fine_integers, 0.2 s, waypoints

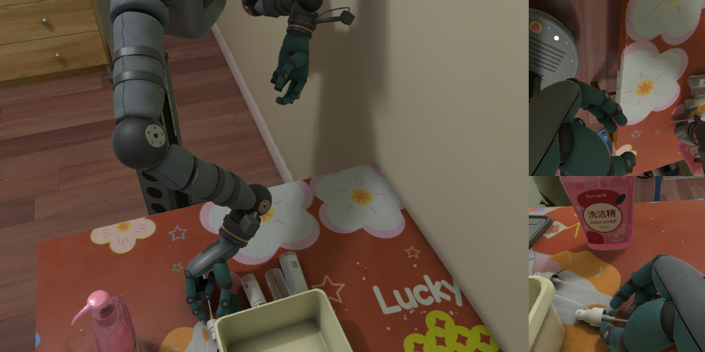R 254 -493 702, 28 -61 -74, -92 -40 -2, 9, tips 15 30 124, 16 64 125, 6 43 74, -10 40 66, -21 39 59. L 272 -46 886, -23 -96 -14, -17 -10 98, 30, tips 15 -25 124, 23 -69 125, 6 -69 125, -10 -40 66, -21 -39 60. Camera 454 -851 1490, -18 66 -73, 96 27 0
25396,-49300,70159,21841,-14479,8605,888,1529,2981,12416,1573,6389,12538,624,4349,7408,-957,4003,6576,-2138,3893,5944,27209,-4625,88637,16820,-3199,-737,2958,1500,-2472,12423,2346,-6923,12545,637,-6938,12534,-969,-4032,6620,-2131,-3894,5977

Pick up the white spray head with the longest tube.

25552,-49359,69579,21796,-14543,8584,926,1542,2946,12422,1561,6416,12543,708,4350,7378,-971,4028,6500,-2116,3898,5849,27182,-4595,88657,16741,-3334,-647,2946,1507,-2545,12342,2343,-6910,12595,638,-6902,12547,-978,-4051,6623,-2099,-3974,5981
